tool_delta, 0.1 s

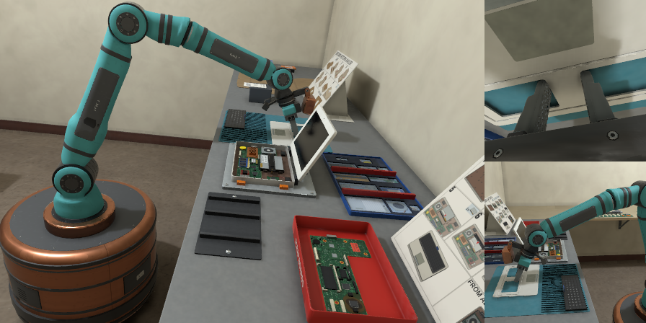R 257 473 1321, 42 91 -2, 4 0 100, 35. Camera 478, 4 43 90, 100 -9 0

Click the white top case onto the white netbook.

R496500487500500500490
